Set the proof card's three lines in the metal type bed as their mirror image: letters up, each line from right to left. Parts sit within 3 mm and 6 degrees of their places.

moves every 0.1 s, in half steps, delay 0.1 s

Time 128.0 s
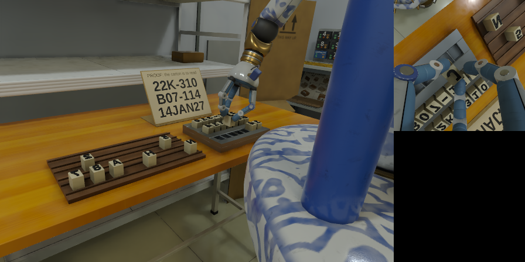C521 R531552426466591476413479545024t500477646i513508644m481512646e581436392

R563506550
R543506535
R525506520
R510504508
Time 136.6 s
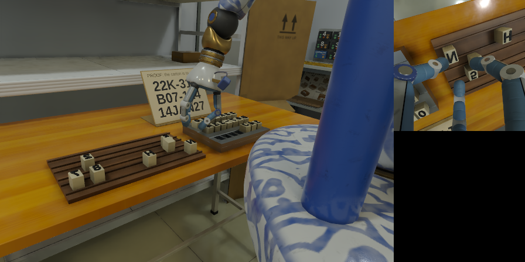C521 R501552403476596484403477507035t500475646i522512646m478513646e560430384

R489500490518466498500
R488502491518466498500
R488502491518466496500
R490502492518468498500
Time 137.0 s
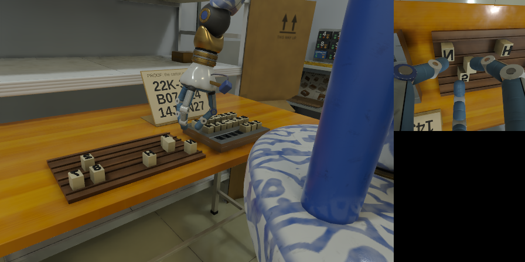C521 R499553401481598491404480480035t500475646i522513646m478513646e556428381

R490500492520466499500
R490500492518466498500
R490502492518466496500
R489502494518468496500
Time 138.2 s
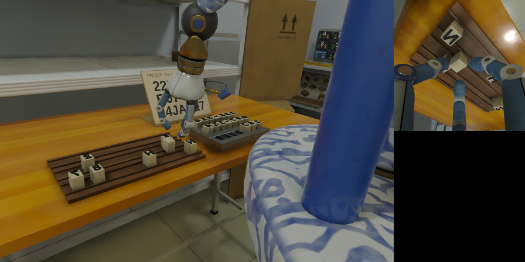C521 R492554398483597519447507416035t500475646i522512646m478513646e540424366

R491506497518470498500
R489508496511480498500
R489512496504490499500
hold
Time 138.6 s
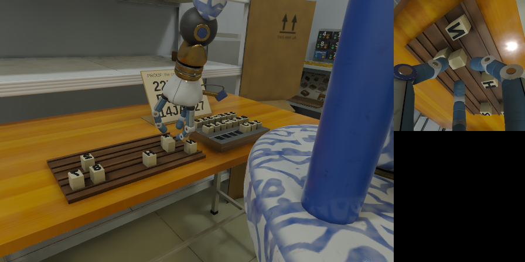C521 R490556397481595524460515409035t500475646i522512646m478513646e534425360

hold
hold
hold
R500508500
R500518500501500498500
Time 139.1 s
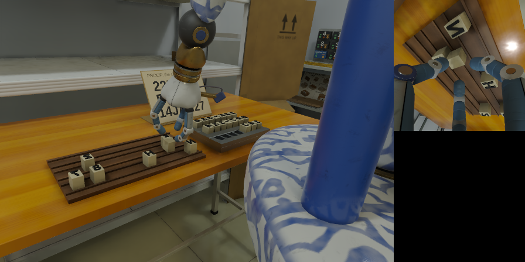C521 R490556397481595524460515409035t500475646i522512646m478513646e533425360

R500524500
R498526499
R498526499
R499526502t500502500i498499500m502499500
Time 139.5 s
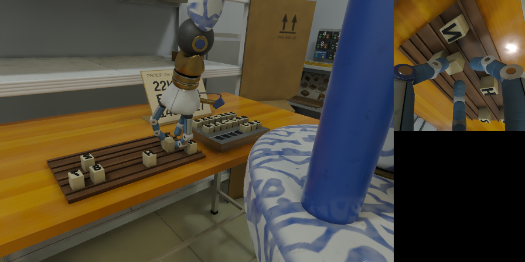C521 R490562397482595524461516409035t500475646i522512646m478513646e526429358

R499524502502500501500t500504500i496498500m504498500
R499518502t500504500
R500510500t500504500i496498500m504498500
Rt500501500i499500500m500499500
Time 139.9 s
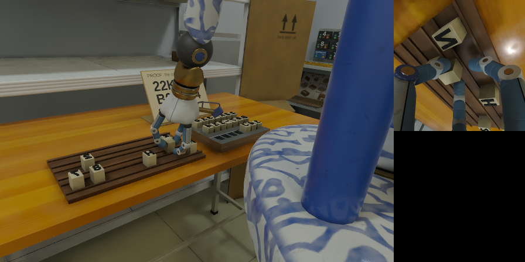C521 R489566397482595525461516409028t500478646i519511646m481511646e521432356

R500500500t500503499i496498498m504497498
Rt500505498i493496497m507496497
hold
Rt500505498
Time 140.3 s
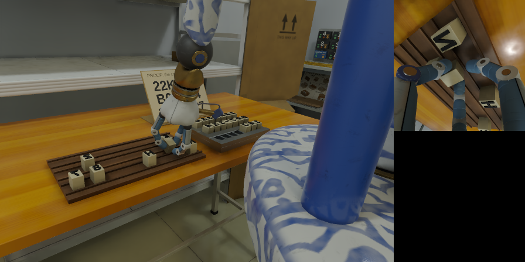C521 R489567398481595525461516410021t500480646i514508644m484510646e521432355

R500498500t500505498m505495498
R500482500
R501464498
R500452500498502499500
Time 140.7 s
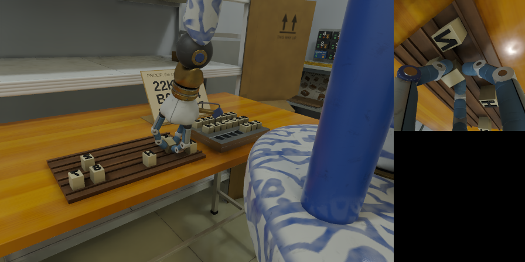C521 R489564398481595525460516410018t500481646i511507643m484511646e525430357

R497450501496504499500
R490460503489512500500
R484474503480522503500
R480484503473526505500m504493497
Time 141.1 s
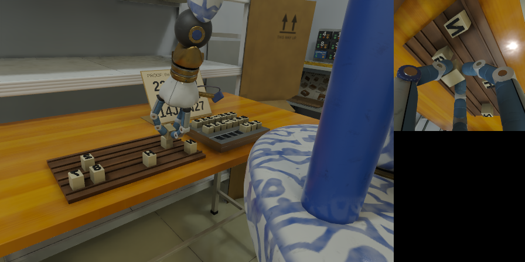C521 R488555398483596522455512412018t500481646i511507643m484511646e538426366

R475488504471528504500
R475492504471528504500
R475494506473528505500
R475496506473528503500
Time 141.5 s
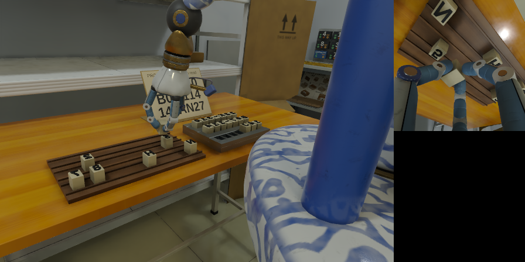C521 R484553398483598508440496420018t500481646i511507643m484511646e543429375

R475496506473528503500
R475498506473526505500
R476498506473526505500
R476498508473528503500
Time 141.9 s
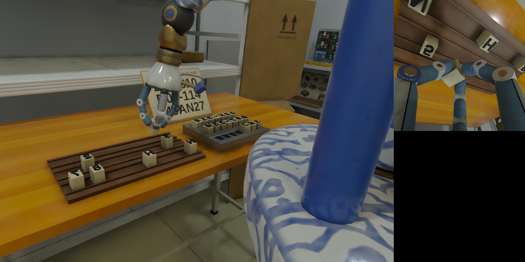C521 R478552399480598490424478438018t500481646i511506643m484510646e546436386

R474498508473528503500
R474498508473528505500
R476498506473528505500
R478498507473528503500
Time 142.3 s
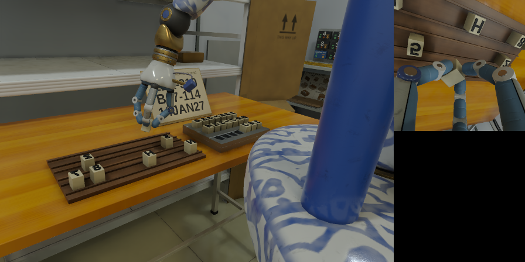C521 R472552400474594476414467460018t500481646i511506643m484510646e548443393

R476498506473528503500
R476498508475528506500
R478498509475528506500
R478500509473528503500t500505498m504492497
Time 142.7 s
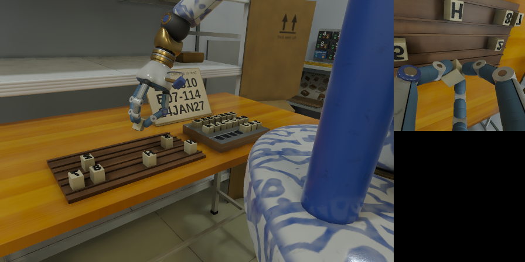C521 R467551401466587465410459486018t500481646i511506643m484510646e549450398

R476502506473528503500
R476502506473528503500
R478502507473528505500
R478504507473528505500
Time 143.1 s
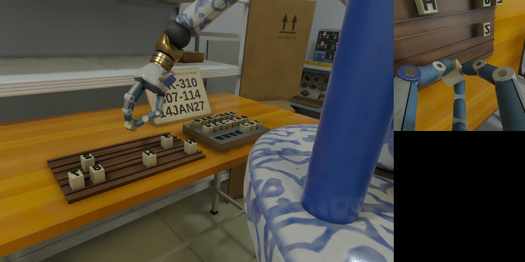C521 R462551402456579457410457512018t500481646i511506643m484510646e550457403

R480506508475528506500
R482510508475528504500
R483514507475528504500
R487524506480520503500
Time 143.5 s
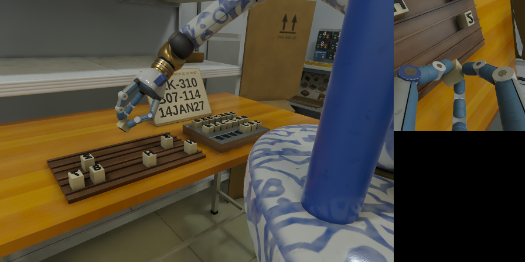C521 R457553404445569453417459538018t500481646i511506643m484510646e552464407

R492534504487512502500
R496538501
R498536499
R501528498
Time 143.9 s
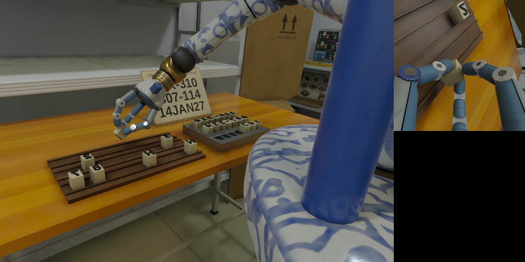C521 R456560404441565452420462547018t500481646i511506643m484510646e552471409

R502520501502502501500
R505512504
R510510508
R512510509
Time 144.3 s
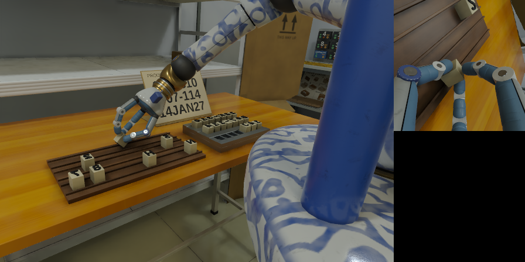C521 R456563405440565453421462548018t500481646i511506643m484510646e552473410

R512510509t500504499m503494498
R509506505t500501499m501498499
Rt500499500m499500500
Rt500498500i501501500m499500500
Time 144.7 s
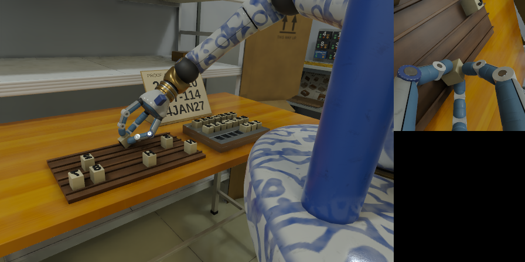C521 R458565406440565453421462548019t500480646i511506643m483510646e554474410

R500500500t500498500i502501500m499500500
Rt500498500i503502500m498501500
Rt500497500i504502500m497501500
hold
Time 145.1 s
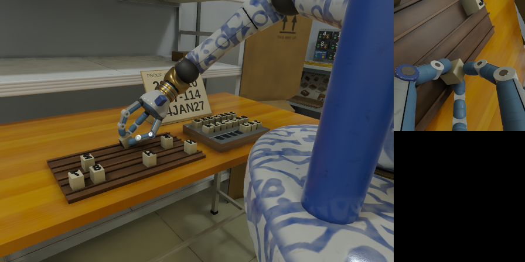C521 R458565406440565453421462548024t500478646i513508643m481511646e554474410

Ri506503502m498501500
Ri506503502
R500498500t500499500i505503502m499501500
R500488500i504502502
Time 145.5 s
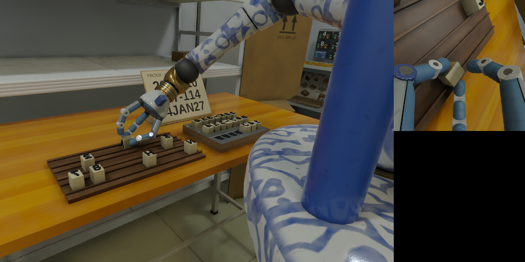C521 R458565406440565453421462548030t500476646i518510645m479512646e554474410

R500476500
R500460500
R500450500
R500454500
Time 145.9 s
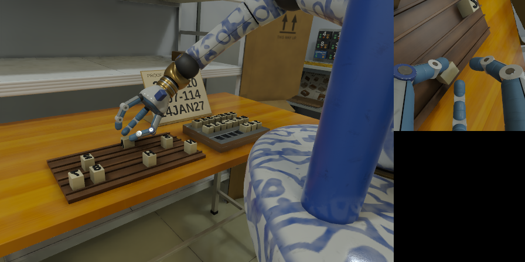C521 R458561406440565453421462548034t500475646i522512647m478513646e554471410

R501468498
R501484498
R500494500
hold
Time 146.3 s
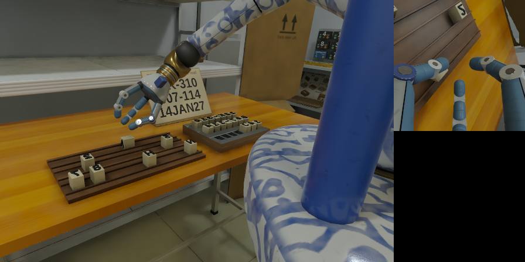C521 R458554406440565453421462548034t500475646i522512647m478513646e555466408

hold
R497498497505500491500
R494496494512500483500
R491496490520498475500
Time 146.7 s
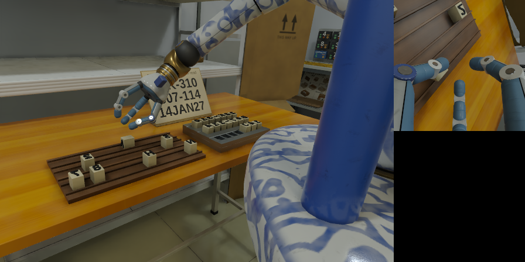C521 R458554406441567454420463547034t500475646i522512647m478513646e554465407

R490498492523498472500
R489498494524500468500
R490498492526500469500
R491498490526500469500
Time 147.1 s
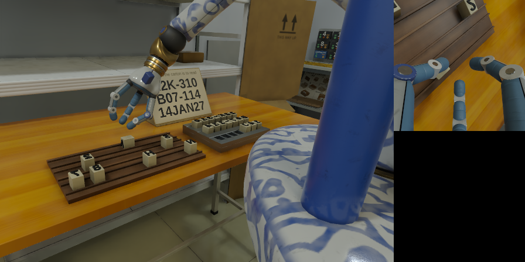C521 R457554405456582464414472542034t500475646i522512647m478513646e543454398

R491500490526500469500
R490502492524500468500
R490502492524500468500
R490504492526500469500
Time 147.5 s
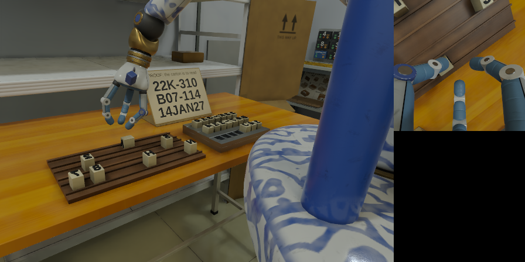C521 R455554404478596482408486538034t500475646i522512647m478513646e526447383

R490504492526500469500
R490506492526500469500
R492508493526500469500
R494510494526500469500
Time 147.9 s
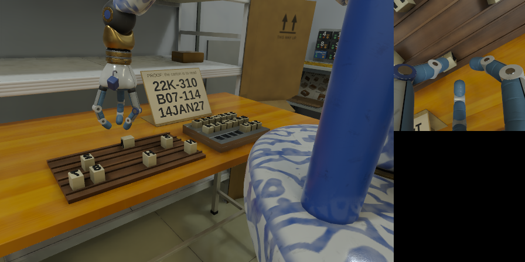C521 R454555403497600497407498536034t500475646i522512647m478513646e516448373

R494510494524500470500
R496512494520500475500
R497510497515500482500
R498506499510500491500
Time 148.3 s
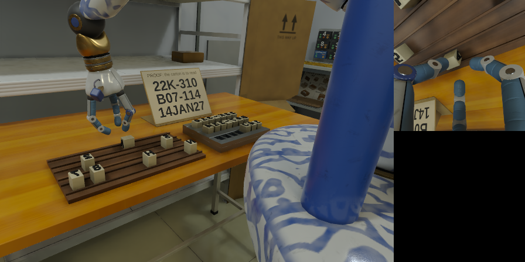C521 R453557402519597515408512537034t500475646i522512647m478513646e505457363

hold
hold
hold
R504510501
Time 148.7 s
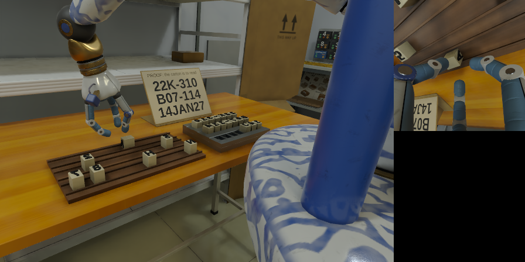C521 R453558402521596517408513538034t500475646i522512647m478513646e504457362

R504518501
R506524502500498500500
R503524503
R505526504500498500500
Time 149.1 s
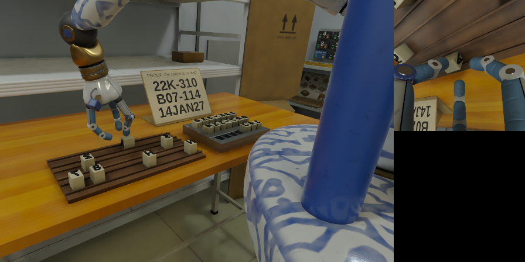C521 R453561403521596517408514537034t500475646i522512647m478513646e503459362

R505526504500498500500t500501500i497499500m502499500
R506524502t500504500i496498500m503498500
R504520501502498501500i496498500m503498500
R502512501t500504500i496498500m504498500
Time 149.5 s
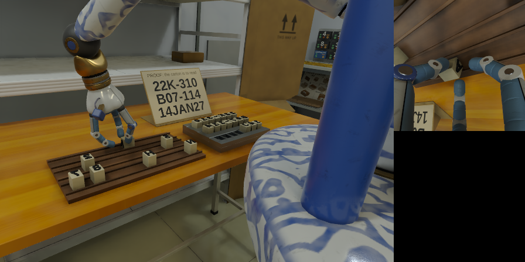C521 R454566403521596518408514536031t500476646i520512647m480512646e502461363

Rt500504500m503498500
Rt500501500i497498499m503498499
Rt500504499i493496497m506496497
Rt500504498m507495497
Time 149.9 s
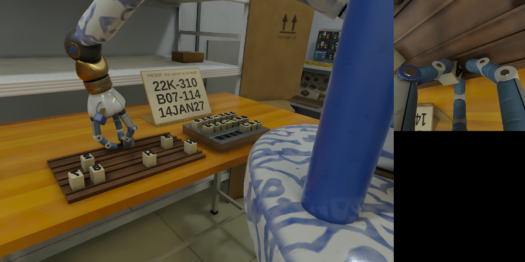C521 R455568404521596519407513536024t500480646i516509647m482511647e502462363

Rt500506498i494496497
R500498500
R500490500497500501500t500506498m504494498
R500482500496500505500
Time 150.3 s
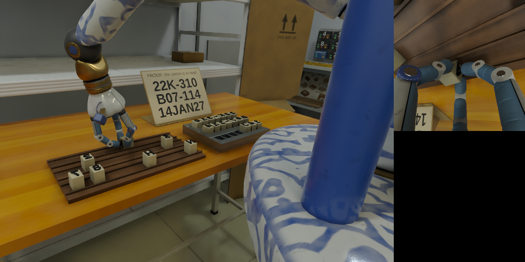C521 R455568403521596519407513536016t500481646i509505643m485511646e502462363

R503482503488500515500
R503486503479500522500
R505486504475500527500
R505486504475500529500
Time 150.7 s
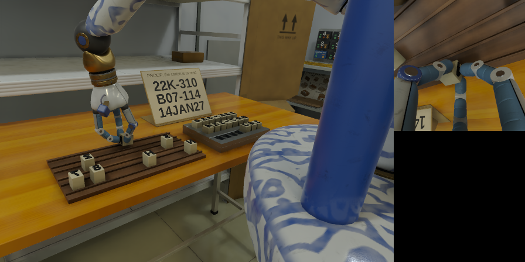C521 R455565404512599511407507535016t500481646i509505643m485511646e507457367

R505486504474500531500m504492497
R505488504474500531500
R505488504474500531500
R505488504475500529500
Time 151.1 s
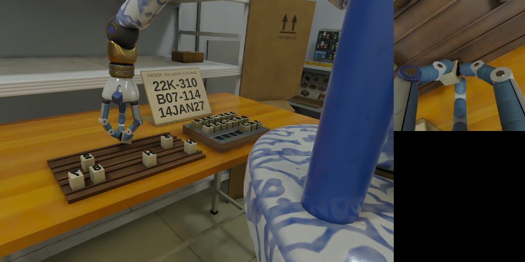C521 R455563404491599493406494535016t500481646i509505643m484511646e518451379

R504488506473500528500
R505490504472500530500
R507492505474502531500
R507494505474502531500
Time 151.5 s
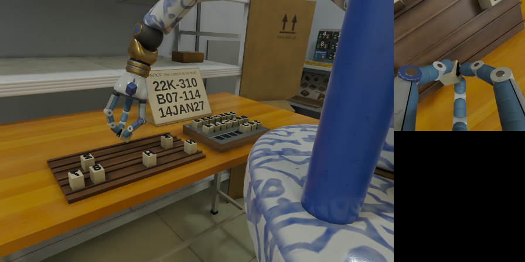C521 R455560404468591474410479538016t500481646i509505643m484510646e535454394

R505498504474500531500
R505504504474500531500
R507508505475500529500
R506508506475500529500
